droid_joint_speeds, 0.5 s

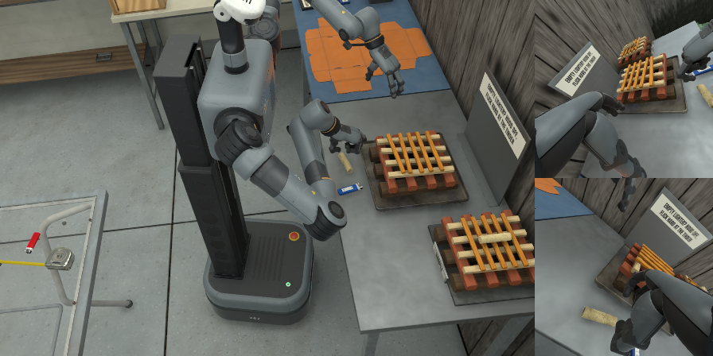R joints 51 33 -86 135 14 -99 94, 358 54 907, -1 -1 -100, 98 19 -1, 26, tips 17 17 107, 27 75 109, 6 44 75, -13 40 66. L joints 87 113 -98 140 92 -34 4, 462 269 1004, 0 0 -100, -77 64 0, 96, tips 17 13 122, 29 -106 123, 6 -107 124, -13 -40 66. Torso joints 664. Base. Camera 350 -1026 2100, -16 61 -77, 99 14 -9

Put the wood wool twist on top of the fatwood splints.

[-0.07, -0.01, -0.17, -0.10, -0.18, 0.11, 0.07, 0.73, 0.000, 0.000, 0.000, 0.000, 0.000, 0.000, 0.000, 0.000, 0.000, 0.000, 0.000, 0.000, 0.00, 0.00, 0.00, 0.00, 0.00, 0.00, 0.00, 0.00, 0.000, 0.000, 0.000, 0.000, 0.000, 0.000, 0.000, 0.000, 0.000, 0.000, 0.000, 0.000, 0.000, 0.000, 0.000, 0.000]
